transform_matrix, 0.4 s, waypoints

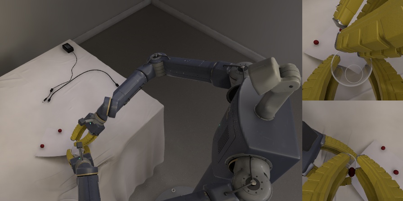R 699 14 164, 54 53 -66, 71 -71 1, 12. L 700 21 91, 50 -67 -56, -80 -60 0, 46. Camera 349 589 1288, 4 -63 -77, -98 -19 10
right matrix: 0.459 0.707 0.538 0.699 0.469 -0.707 0.529 0.014 0.754 0.010 -0.656 0.164; gripper: 0.012
left matrix: 0.335 -0.801 0.496 0.700 -0.443 -0.599 -0.667 0.021 0.832 0.004 -0.556 0.091; gripper: 0.046

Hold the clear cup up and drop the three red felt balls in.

right matrix: 0.457 0.716 0.528 0.705 0.473 -0.698 0.537 0.034 0.753 0.004 -0.658 0.158; gripper: 0.031
left matrix: 0.346 -0.793 0.501 0.700 -0.444 -0.609 -0.657 0.022 0.826 0.004 -0.563 0.091; gripper: 0.044
